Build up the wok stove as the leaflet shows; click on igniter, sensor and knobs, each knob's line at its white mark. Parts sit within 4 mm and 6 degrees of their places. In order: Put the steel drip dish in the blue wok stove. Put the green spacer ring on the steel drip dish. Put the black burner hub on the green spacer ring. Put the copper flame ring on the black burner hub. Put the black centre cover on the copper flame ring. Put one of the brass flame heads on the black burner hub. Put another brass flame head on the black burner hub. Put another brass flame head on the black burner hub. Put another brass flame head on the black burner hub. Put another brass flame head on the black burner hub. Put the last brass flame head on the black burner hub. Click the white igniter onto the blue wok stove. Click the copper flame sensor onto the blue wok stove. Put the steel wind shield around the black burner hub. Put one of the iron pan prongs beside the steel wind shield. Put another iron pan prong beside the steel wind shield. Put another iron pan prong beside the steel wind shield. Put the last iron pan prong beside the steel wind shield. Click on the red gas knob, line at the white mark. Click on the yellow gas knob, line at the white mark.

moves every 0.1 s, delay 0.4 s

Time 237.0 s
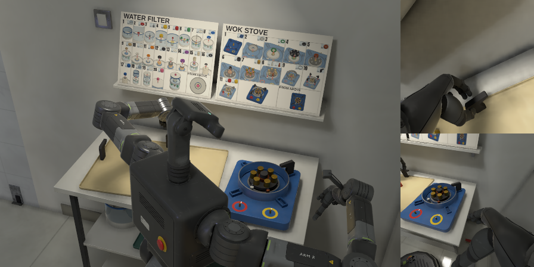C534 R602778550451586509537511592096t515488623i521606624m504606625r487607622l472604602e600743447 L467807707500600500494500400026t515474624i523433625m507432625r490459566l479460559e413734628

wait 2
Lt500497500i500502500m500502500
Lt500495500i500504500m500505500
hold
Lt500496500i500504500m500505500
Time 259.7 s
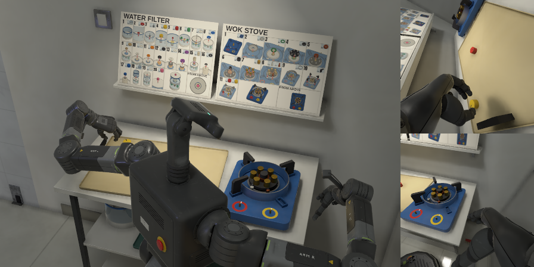C534 R602778549451587509537511592096t515488623i521606624m504606625r487607622l472604602e600742447 L399798684503589545400501505027t515474624i524433625m507432625r490460566l478460559e385755591

hold
hold
hold
L501502500500501501500
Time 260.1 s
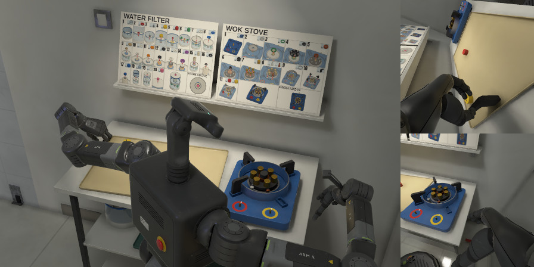C534 R602778549451587509537511592096t515488623i521606624m504606625r487607622l472604602e600742446 L390803685510588546402501518027t515474624i524433625m507432625r490460566l478460559e390755600

L501506500
L501511500
L501514500
L501514500
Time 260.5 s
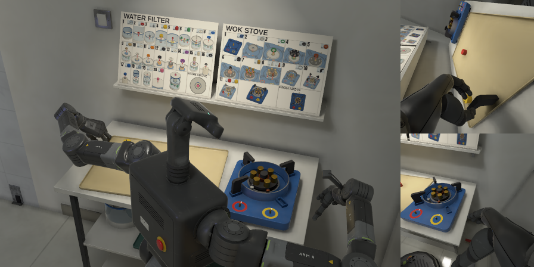C534 R602778549451587509537511592096t515488623i521606624m504606625r487607622l472604602e600742446 L390803685509588546402501518027t515474624i524433625m507432625r490460566l478460559e391755601

L501510500
L501505499
hold
hold
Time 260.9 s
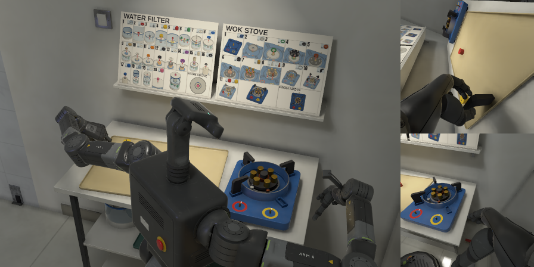C534 R602778549451587509537511592096t515488623i521606624m504606625r487607622l472604602e600742447 L390808685509588546402500519027t515474624i524433625m507432625r490460566l478460559e392756602

hold
Lt500497500i500502500m500502500
Lt500495500i500504500m500505500
L502499500t500495500i500504500
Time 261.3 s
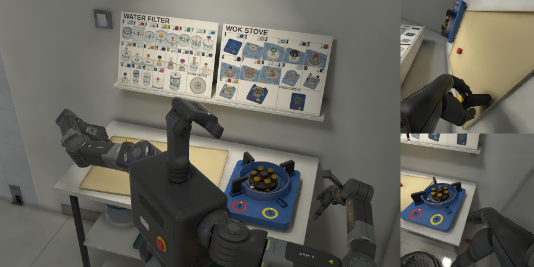C534 R602778549451587509537511592096t515488623i521606624m504606625r487607622l472604602e600742447 L390811685509588546402500519027t515474624i524433625m507432625r490460566l478460559e393757603

Lt500496500i500505500m500505500
Lt500496500i500505500m500505500
Lt500496500i500505500m500505500
Lt500496500i500505500m500505500
Lt500496499i499502499m500501499
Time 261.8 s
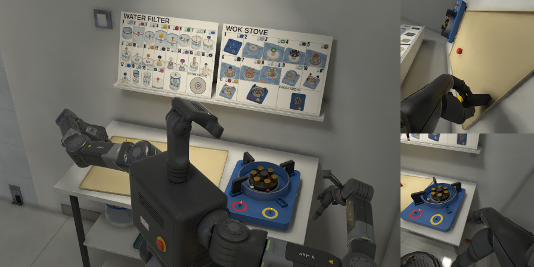C534 R602778549451587509537511592096t515488623i521606624m504606625r487607622l472604602e600742446 L390811685509588546402500519018t515469624i524437625m507437625r490460566l478460559e393757603

Lt501488496i498504498m499504497r500500498l501500498
Lt502481493i498507497m499507496r500500497
Lt502481493i498509497m499509496r500500497l501500497
Li499510496m499510496r500500497
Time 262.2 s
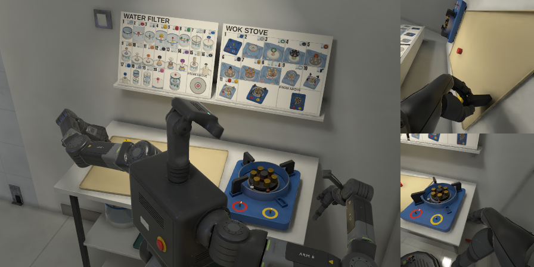C534 R602778549451587509537511592096t515488623i521606624m504606625r487607622l472604602e600742446 L390811685509588546402500519011t515467625i524441626m507441626r490460566l478460559e393757603

L501498499r500500497l501500498
Lr500500497l500500498
Li498510497r500500497l500500498
hold
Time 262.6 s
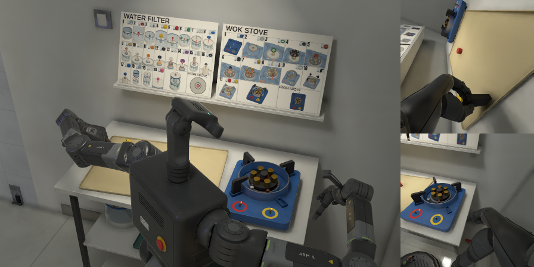C534 R602778549451587509537511592096t515488623i521606624m504606625r487607622l472604602e600742447 L390811685509588546402500519009t515464624i523440625m506441625r490460563l479460557e393757603

Lm500509496r500499497l500499498
hold
hold
Lt501482493r500499498l500499498
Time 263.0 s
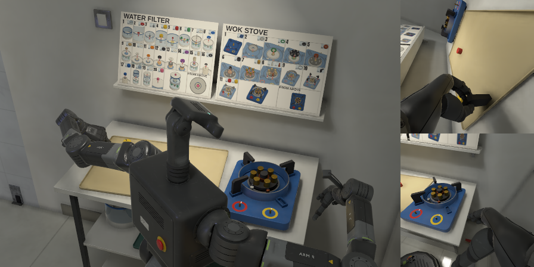C534 R602778549451587509537511592096t515488623i521606624m504606625r487607622l472604602e600742446 L390811685509588546402500519009t515465624i524441625m506441625r490460560l479460554e393757602

L501497499
hold
Lr499498499
hold
L502493499
L502484499
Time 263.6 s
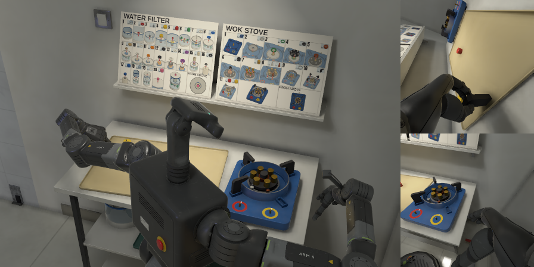C534 R602778549451587509537511592096t515488623i521606624m504606625r487607622l472604602e600742446 L390811685509588546402500519009t515465624i523441625m506441625r490459556l478459551e393757602

L508477498
L518474497
L531475494
L544479492
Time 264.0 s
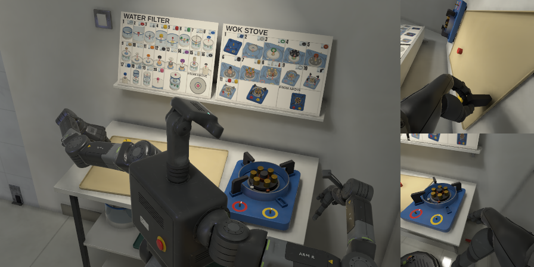C534 R602778549451587509537511592096t515488623i521606624m504606625r487607622l472604602e600742446 L390810685509588546402500519009t515465624i523441625m506441625r490457556l478458551e392757602

L552484490
L556486489
L558486487
L559485486500500500500
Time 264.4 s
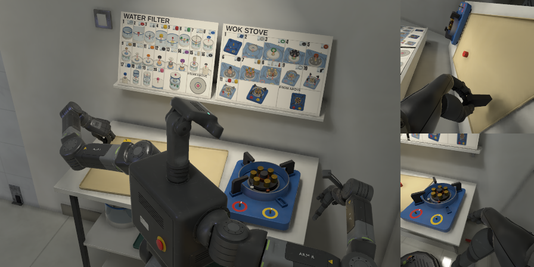C534 R602778549451587509537511592096t515488623i521606624m504606625r487607622l472604602e600742446 L398800683509588546402500519009t515465624i523441625m506441625r489457556l478458551e389756597

L557486485500499500500
L557486485
L557486484501499499500
L558486483501498499500
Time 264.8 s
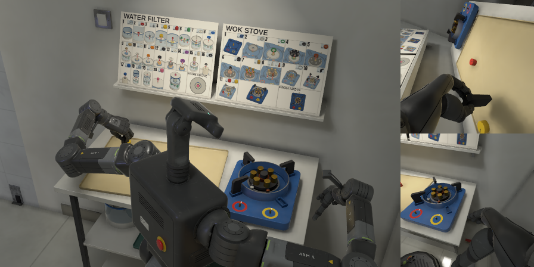C534 R602778549451587509537511592096t515488623i521606624m504606625r487607622l472604602e600742446 L420795679508588546402499519009t515465624i523441625m506441625r489457556l478458551e386758590

L556486482
L557486481500498500500
L556487480500498500500e505492516
L556487479500497499500e507492519
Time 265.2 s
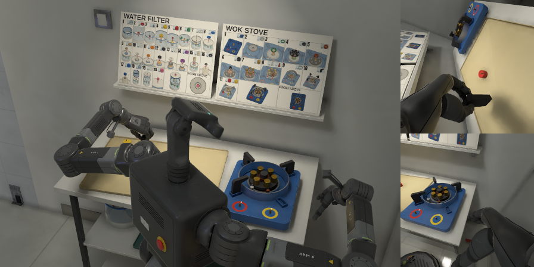C534 R602778549451587509537511592096t515488623i521606624m504606625r487607622l472604602e600742447 L442791673507588546402499517009t515465624i523441625m506441625r489457556l478458551e385757589

L555487478500497499500e509491522
L555487477500497499500e513488527
L555487476500496499500
L554488475500495499500
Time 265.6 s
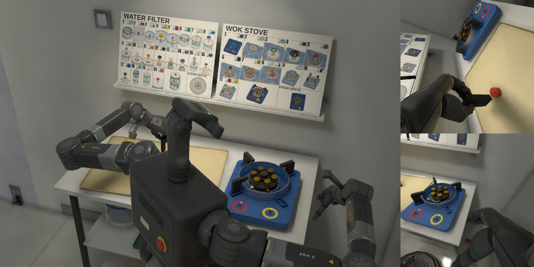C534 R602778549451587509537511592096t515488623i521606624m504606625r487607622l472604602e600742447 L464786665506588547401499514009t515465624i523441625m506441625r489457556l478458551e386753593

L554488474500495500500
L554488474500495500500
L553488473500495499500t500482493
L553489472500494499500
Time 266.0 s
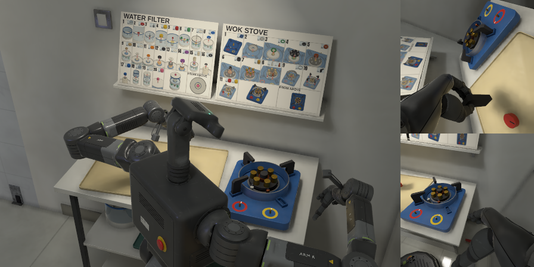C534 R602778549451587509537511592096t515488623i521606624m504606625r487607622l472604602e600742447 L483782658504588547400499510009t515465624i523441625m506441625r489457556l478458551e391748604

L552489471500494499500
L551489470500493500500
L551489469500493499500e569466530
L551489469500492499500
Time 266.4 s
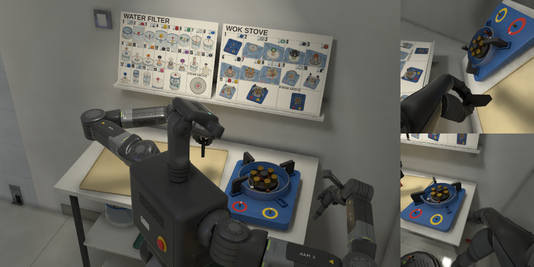C534 R602778550451587509537511592096t515488623i521606624m504606625r487607622l472604602e600742447 L507778646501588547400500502009t515465624i523441625m506441625r489457556l478458551e403739620

L551489468500492499500
L550490466499492499500
L549494466500491499500
L548499466500491500500e580481493
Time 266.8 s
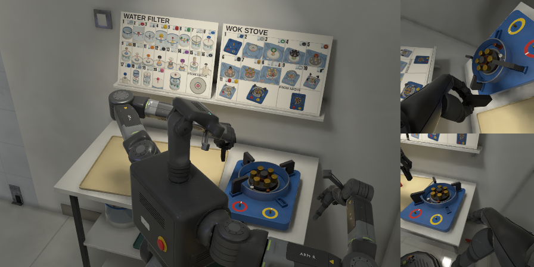C534 R603778550451587509537511592096t515488623i521606624m504606625r487607622l472604602e600742447 L527775635496588547400500493009t515465624i523441625m506441625r489457556l478458551e427727634

L548504465500491500500e580487486
L547509465500490499500e577493480
L546512465500490499500e574501474
L545513464501490499500e569504470
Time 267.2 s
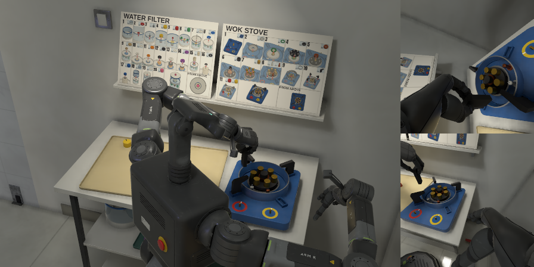C534 R603778550451586509537511592096t515488623i521606624m504606625r487607622l472604602e600742447 L547772622491588546402500481009t514465624i523441625m506441625r489457556l478458551e458716639

L543514465500490499500e563509467
L538515468500490499500
L529519476500492499500
L516527486
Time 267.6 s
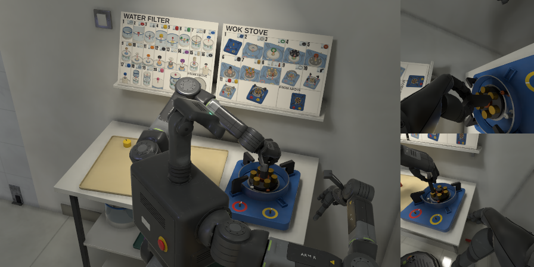C534 R603778549451586509537511592096t515488623i521606624m504606625r487607622l472604602e600742447 L566777608485589544405500467009t514465624i523441625m506441625r489457556l478458551e489712631

L505529495
L500527500500500500500
L499518501e505510497
Le503504498
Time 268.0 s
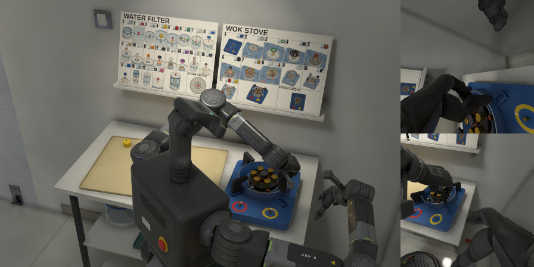C534 R603778549450586509537511592096t515488623i521606624m504606625r487607622l472604602e600742446 L580784596480589542410501456009t514465624i523441625m506441625r489457556l478458551e511717619

L499500499500500499500
hold
hold
L498498501
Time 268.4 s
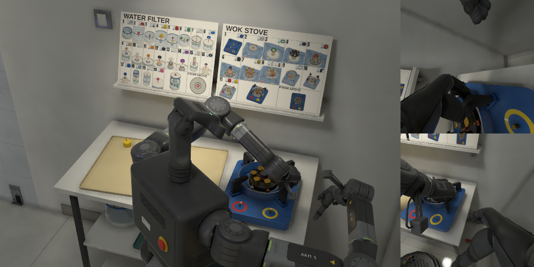C534 R603778549451586509537511592096t515488623i521606624m504606625r487607622l472604602e600742447 L581795596480588542410500455009t514465624i523441625m506441625r489457556l478458551e514724616

hold
L498498501
L497499501
L496499501
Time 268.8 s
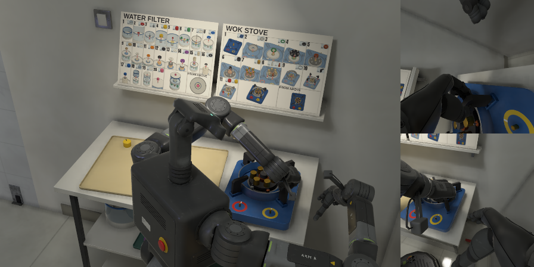C534 R603778549451586509537511592096t515488623i521606624m504606625r487607622l472604602e600742446 L581795596480589542411501455009t514465624i523441625m506441625r489457556l478458551e515724616

Lt501483494
hold
hold
hold
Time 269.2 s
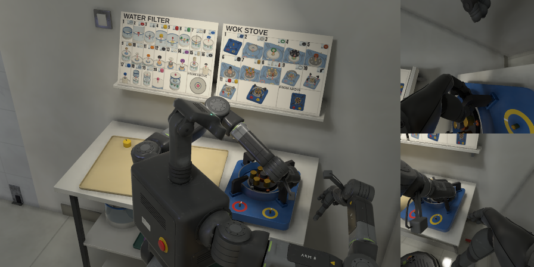C534 R603778549451586509537511592096t515488623i521606624m504606625r487607622l472604602e600743446 L581795596480589542410501455009t514465624i523441625m506441625r489457556l478458551e514724617

L500500500501500499500
L500503499501500498500
L499505499
L498505500
L498504501
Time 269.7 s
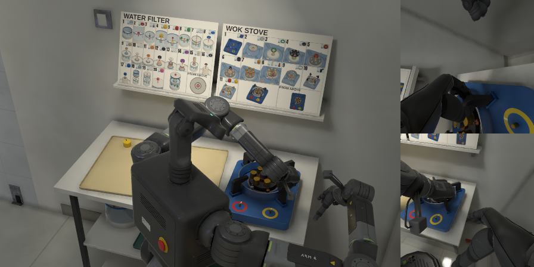C534 R603778549451586509537511592096t515488623i521606624m504606625r487607622l472604602e600743446 L581795596480589542410501455009t514465624i523441625m506441625r489457556l478458551e514724617

L499504500
L499504500
L499504500
L499503500
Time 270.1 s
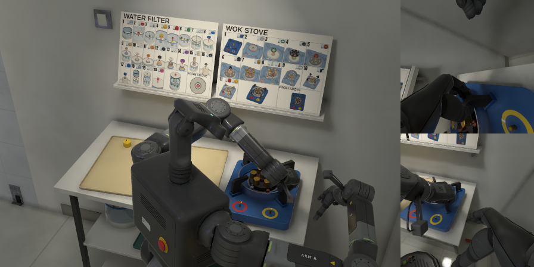C534 R603778549451586509537511592096t515488623i521606624m504606625r487607622l472604602e600743446 L581797596482589543411503455009t514465624i523441625m506441625r489457556l478458551e514726617

hold
L498501500
hold
hold
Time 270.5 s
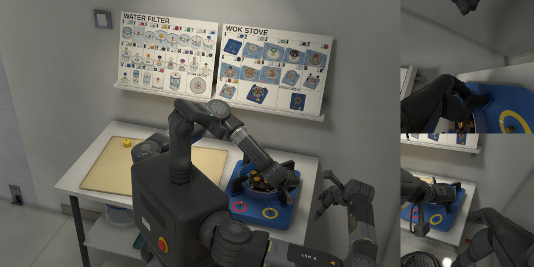C534 R603778549451586509537511592096t515488623i521606624m504606625r487607622l472604602e600743446 L581799596482589543411503455009t514465624i523441625m506441625r489457556l478458551e515727617

L498502500t501491497i499505498m500505498
Lt501500500i500500501m500501500
Lt500501500i500499500m500499500
L498501500t500501500i500498500m500498500
L498499500t500501500i500498500m500497500
L498495500t500502500i500497500m500497500
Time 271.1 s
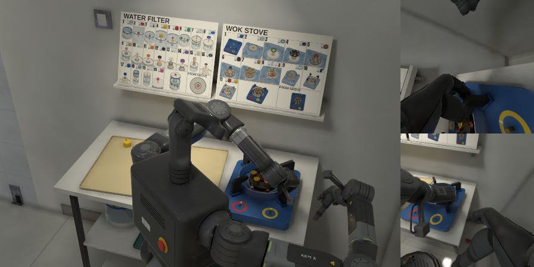C534 R603778549451586509537511592096t515488623i521606624m504606625r487607622l472604602e600743447 L581800596482589543411503455010t514466624i523442625m506441625r489457556l478458551e515728617

L498487501t501508500i500492500m500492500r500502504l500501503e499489499
L496480502t501513500i500487500m500487500r500501504
L489473507499500499500t501514500i500486500m500487500r500502507l501502506
L479474513497500499500m500491500l501501504
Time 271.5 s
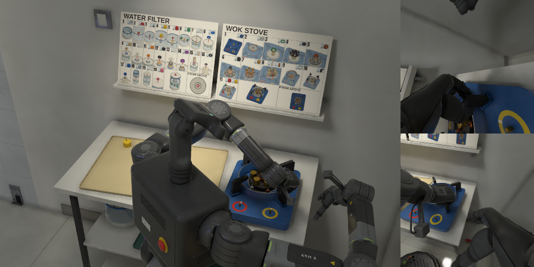C534 R603778549450586509537511592096t515488623i521606624m504606625r487607622l472604602e600743447 L581800596482589543411503455014t514468624i523439626m506438625r489457556l478458551e515728617

L467477522496501499500r500500503l500500503
L457484528495501498500r500500502l500500502
Re500500499 L450491533495501498500r500500502e441494533
L448495534494501498500e434496530
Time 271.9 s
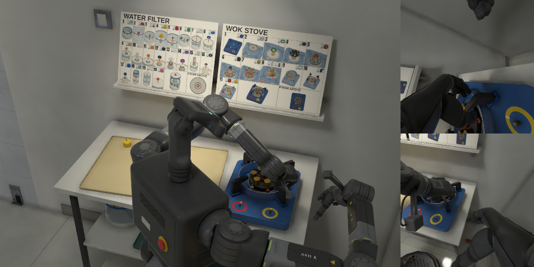C534 R603778549450586509537511592096t515488623i521606624m504606625r487607622l472604602e600742446 L579793597482589542411503455038t515479624i523427626m506426625r490459560l478460554e513723618

L448499534494501498500r500500502l501500501e430501525
L449501533494501498500
L449505533494501498500l501500501
L449510532494501498500
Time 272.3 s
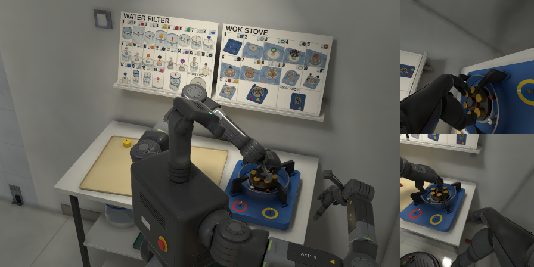C534 R603778549451586509537511592096t515488623i521606624m504606625r487607622l472604602e600742447 L562787609485592536410503457047t515484624i523422626m506422625r490459565l478461558e494719631

L449513533494501498500
L450513533495501498500
L450514533495501498500
L450515532494501498500
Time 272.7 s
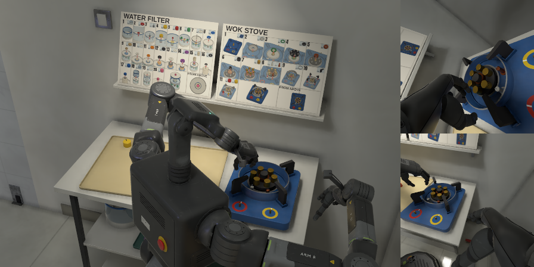C534 R603778549451586509537511592096t515488623i521606624m504606625r487607622l472604602e600742446 L542788622489595528409502458047t515484624i523422626m506422625r490459566l479461559e464721639

L450515532494501498500
L451515532494501498500
L452516532495501498500e451515466
L451517533495501498500e458515467
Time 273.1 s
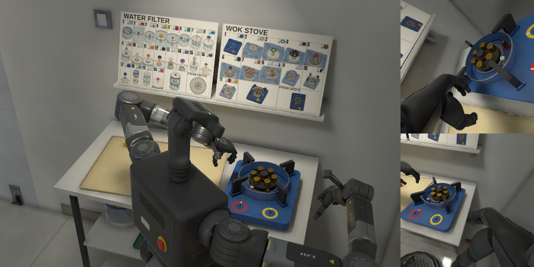C534 R603778549451586509537511592096t515488623i521606624m504606625r487607622l472604602e600742447 L522794635492597521409502460047t515484624i523422626m506422625r490459566l479461559e432729636

L452517532495501498500e466513470
L453517531494501498500e474508475
L454517530495501498500
L458515528495501498500
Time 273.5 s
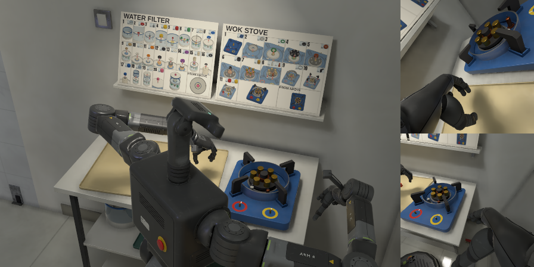C534 R602778549451586509537511592096t515488623i521606624m504606625r487607622l472604602e600742447 L503801648495599513408501461047t515484624i523422626m506422625r490459566l479461559e408736624

L464513524496501499500
L469512521497501499500
L475513516497501500500e498505497
L482513512e501506500
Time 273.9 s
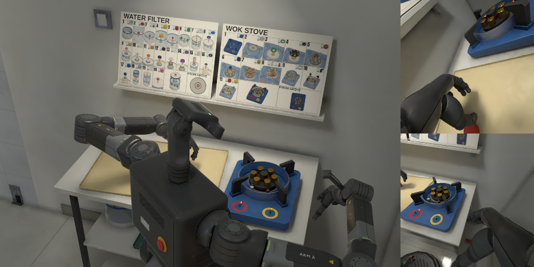C534 R602778549451587509537511592096t515488623i521606624m504606625r487607622l472604602e600742447 L484808660499600506408501462047t515484624i523422626m506422625r490459566l479461559e397740614

L491508506
L497502502500500500500
hold
hold
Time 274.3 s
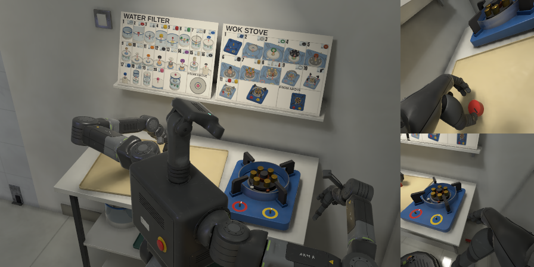C534 R602778549451587509537511592096t515488623i521606624m504606625r487607622l472604602e600742447 L472814668500600501407500463047t515484624i523422626m506422625r490459566l479461559e395740611

hold
hold
hold
L502499498
L503499497
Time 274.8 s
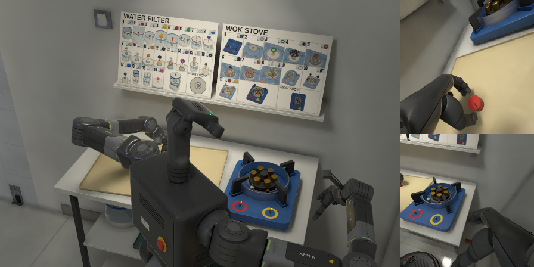C534 R602778549451587509537511592096t515488623i521606624m504606625r487607622l472604602e600742447 L470815669500600500407500463047t515484624i523422626m506422625r490459566l479461559e395741611

hold
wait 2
L501502499
L501505499
L501509499
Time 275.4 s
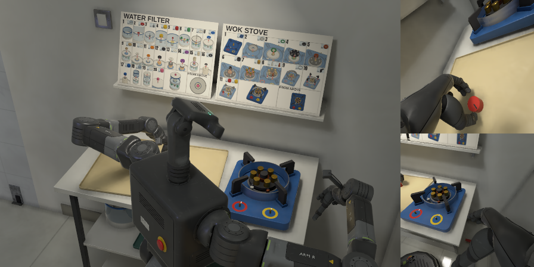C534 R602778549451587509537511592096t515488623i521606624m504606625r487607622l472604602e600742447 L471815669500600500407500463047t515484624i523422626m506422625r490459566l479461559e395741611

L501510499
L500509499
L500507499
hold
hold
